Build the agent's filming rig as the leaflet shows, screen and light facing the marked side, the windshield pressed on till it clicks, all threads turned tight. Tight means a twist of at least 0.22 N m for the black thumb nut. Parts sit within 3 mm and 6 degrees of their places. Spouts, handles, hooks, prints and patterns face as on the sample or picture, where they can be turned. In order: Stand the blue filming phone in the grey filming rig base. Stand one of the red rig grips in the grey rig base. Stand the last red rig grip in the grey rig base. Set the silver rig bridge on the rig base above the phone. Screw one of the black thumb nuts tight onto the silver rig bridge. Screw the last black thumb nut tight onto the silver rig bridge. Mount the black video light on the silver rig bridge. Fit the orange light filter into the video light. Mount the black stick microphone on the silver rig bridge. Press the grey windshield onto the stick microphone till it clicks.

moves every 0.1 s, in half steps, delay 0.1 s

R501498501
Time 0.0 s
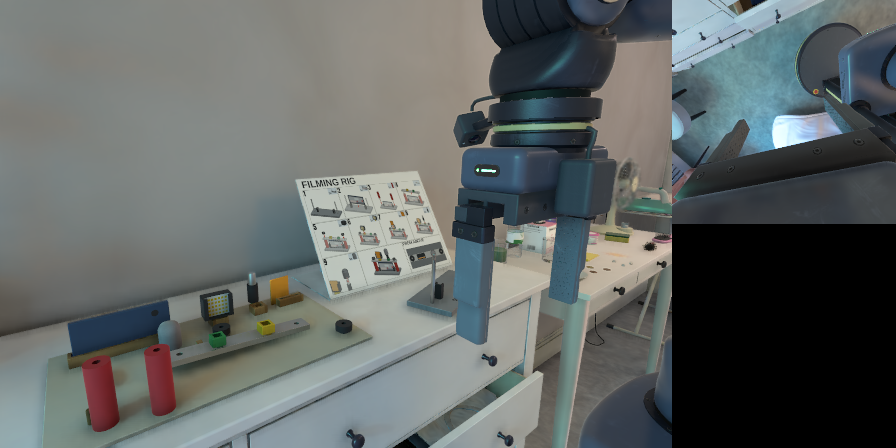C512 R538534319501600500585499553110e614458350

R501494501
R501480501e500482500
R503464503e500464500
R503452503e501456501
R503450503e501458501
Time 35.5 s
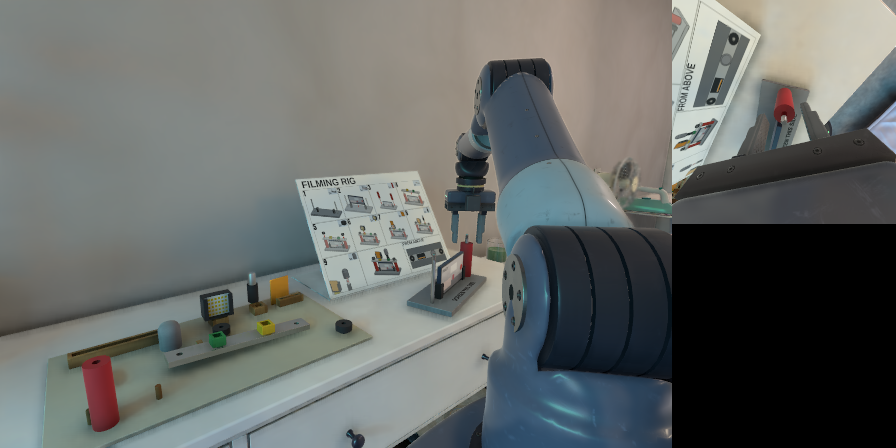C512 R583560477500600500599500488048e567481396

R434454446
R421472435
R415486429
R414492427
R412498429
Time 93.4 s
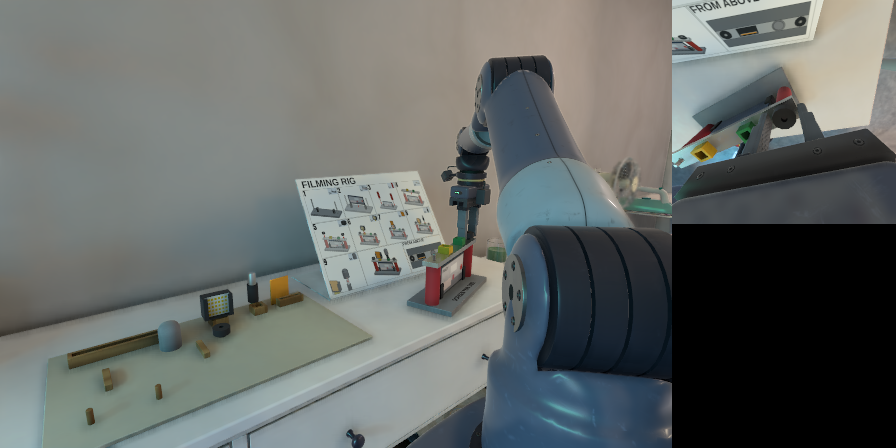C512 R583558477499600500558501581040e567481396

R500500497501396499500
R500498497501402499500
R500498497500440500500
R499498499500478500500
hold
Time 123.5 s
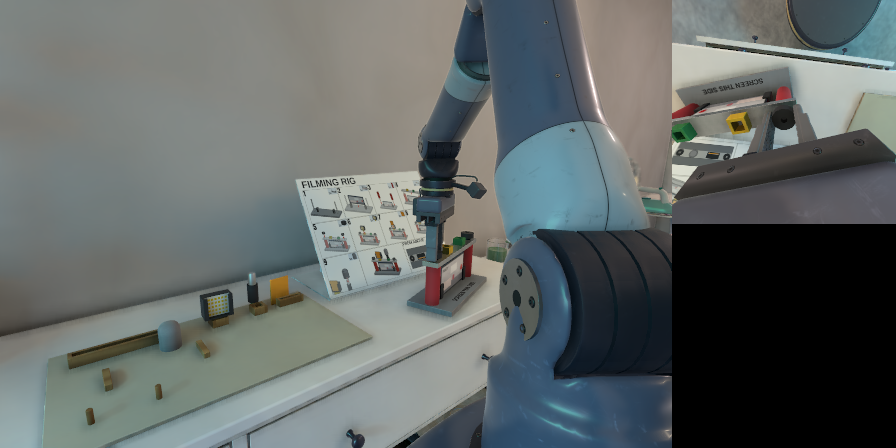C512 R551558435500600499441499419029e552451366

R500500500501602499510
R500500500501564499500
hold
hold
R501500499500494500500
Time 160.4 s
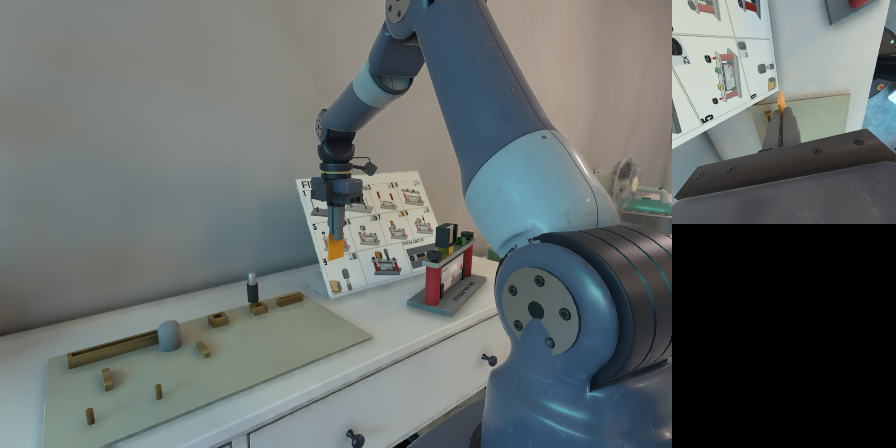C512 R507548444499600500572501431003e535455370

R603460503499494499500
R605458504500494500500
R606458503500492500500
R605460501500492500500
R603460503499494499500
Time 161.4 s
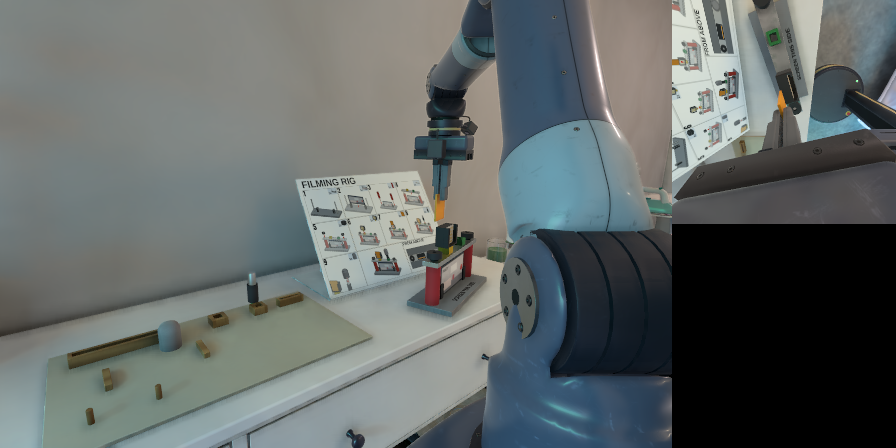C512 R558529446499600500580501439003e554450364

R513510499
R504504499500498500500
hold
hold
R499498499
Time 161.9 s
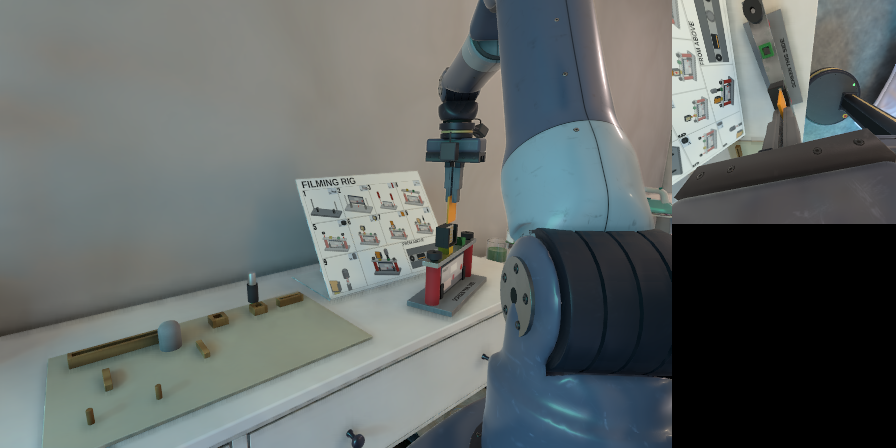C512 R563531447499600500580500440003e556451365

hold
R499498499
R496498498
hold
hold
R501500499
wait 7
R501502499
R504506499
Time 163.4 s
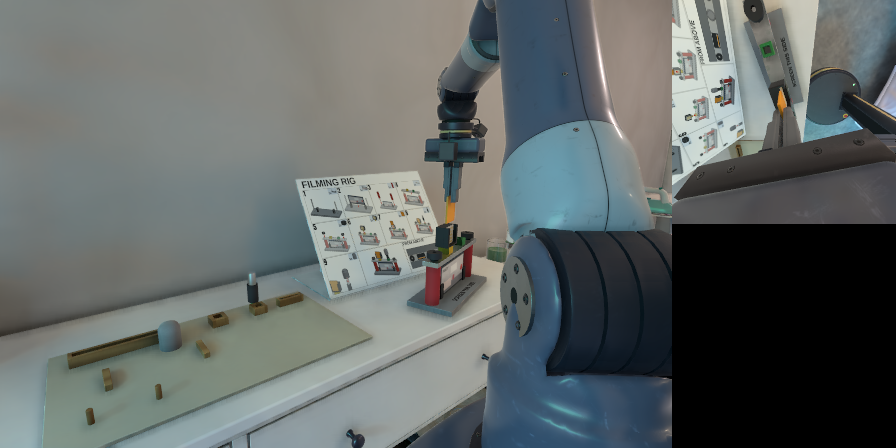C512 R562531447499600500580500440003e556450365

R504510499
R501510499
R499510499
R499510499
R501510499
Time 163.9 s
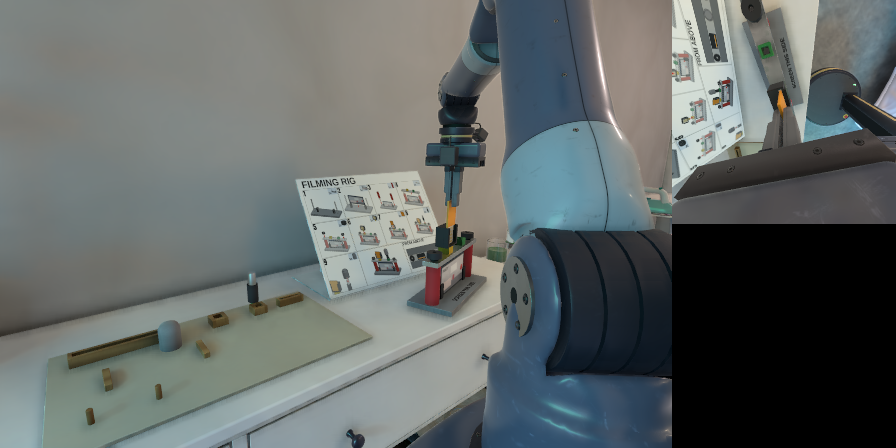C512 R563533447499600500580500440003e556451366

R501510499
R501510499
R499510499
R499510499
R499510499
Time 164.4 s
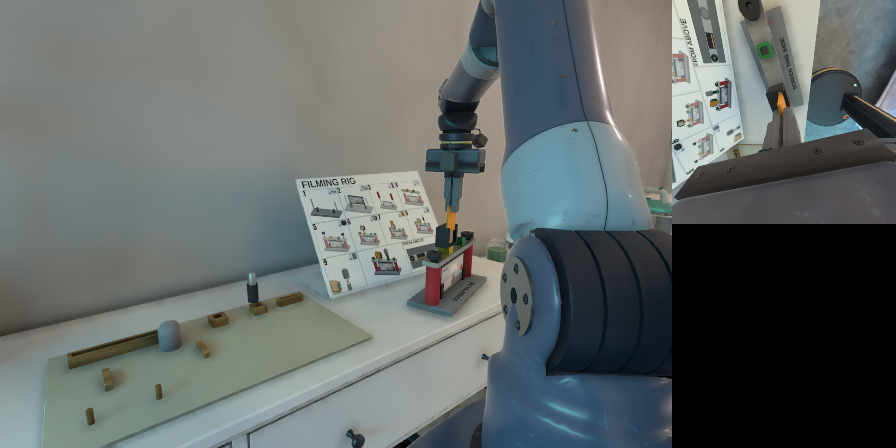C512 R563537447499600500580500440003e556451366

R501510499
R501510499
R501510499
R499510499
R499510499
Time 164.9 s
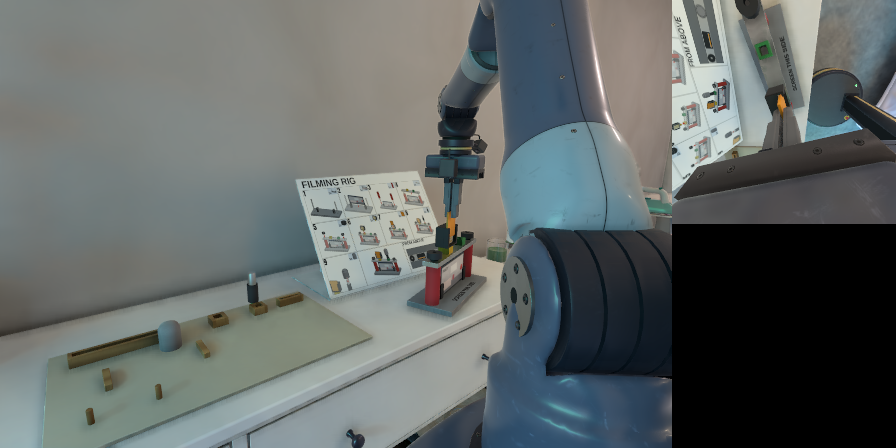C512 R563540447499600500580500440003e556452367

R499510499
R501510499
R501510499
R501508499
R499508499
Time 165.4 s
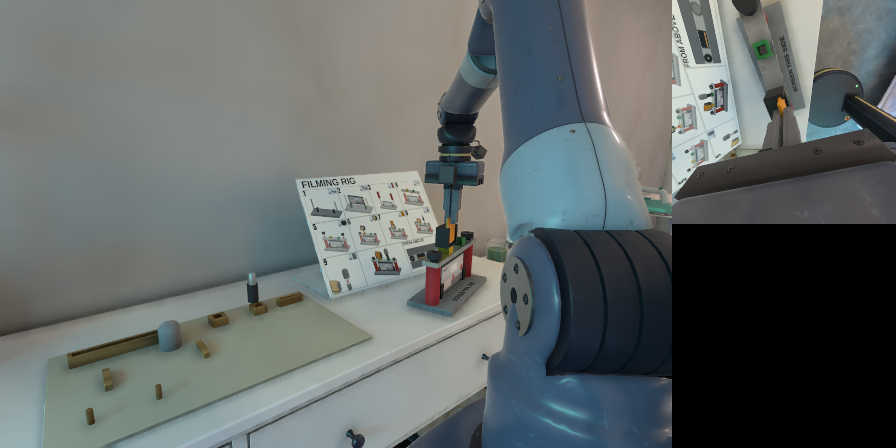C512 R563542447499600500580500440003e556452368

R499510499
R499512499
R500518500
R500522500
R500526500
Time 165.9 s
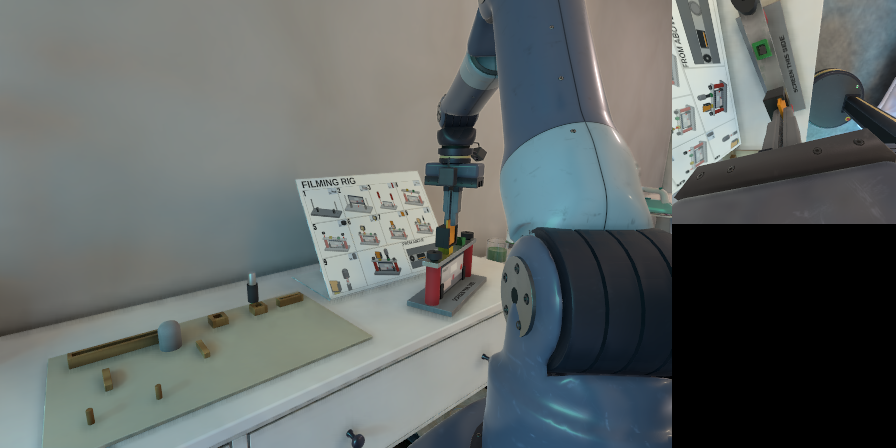C512 R563543447499600500580501440003e556453369

R500532500
R500536500
R500542500
R499546499
R499502501
hold
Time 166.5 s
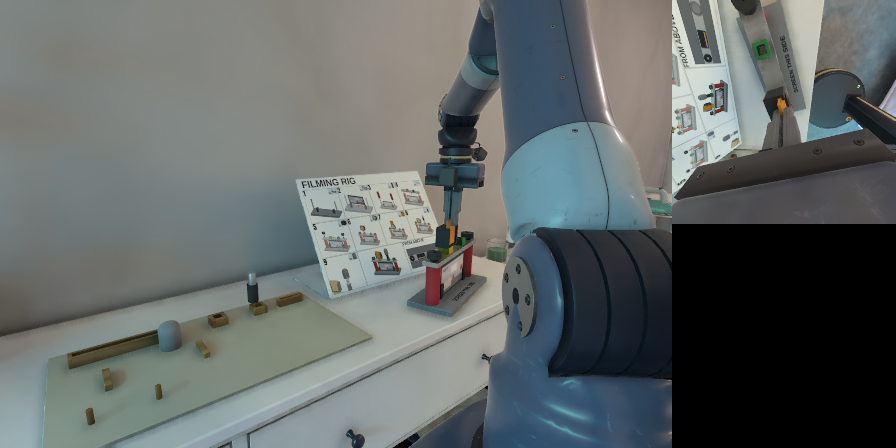C512 R563543446499600501580501440003e556453369

hold
hold
hold
hold
R500500500
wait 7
R500500500500500500515
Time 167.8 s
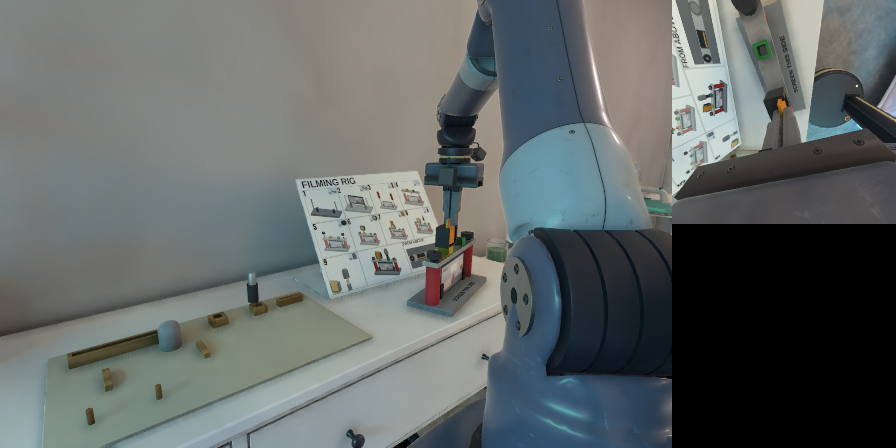C512 R563543447500600500580500440003e556453369

hold
hold
R500498497
hold
hold
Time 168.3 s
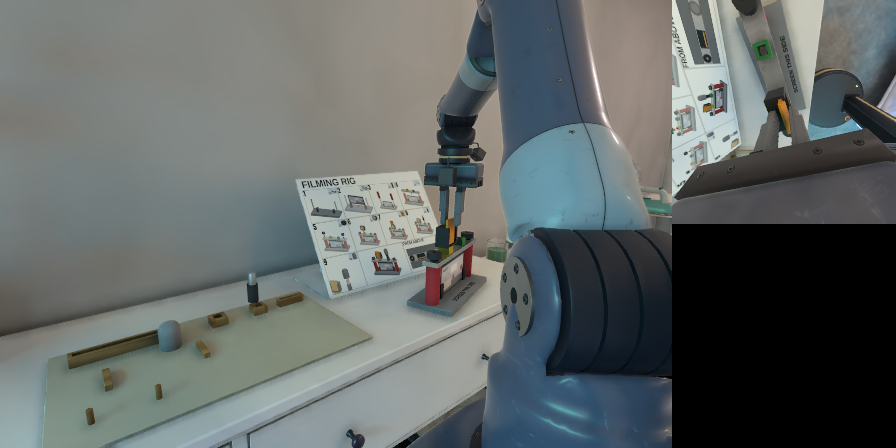C512 R563543447500600500580500440018e556453369

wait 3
R501500499
hold
hold
R501498499
R500486497
R499470496501500501524
R487456495501496501500
R473450495500490500500
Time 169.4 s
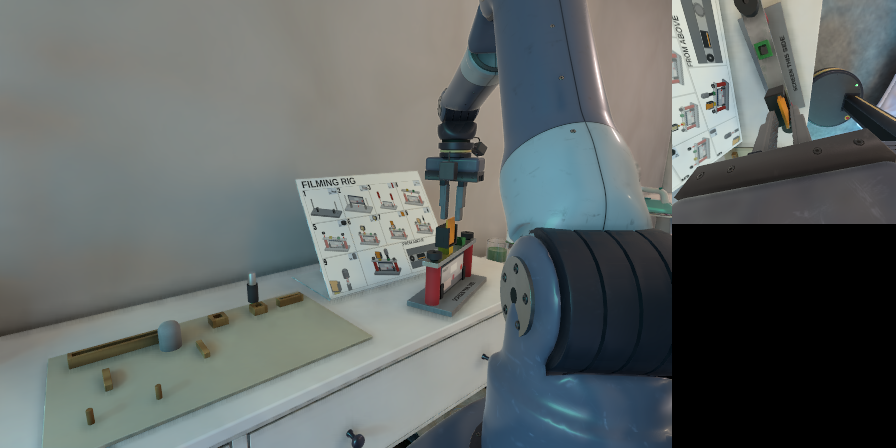C512 R562538447499600500581501441029e556451366

R441470492500482500500
R414496489500476500500
R400514489500470500500
R397522489500468500500
R399526487500466500500
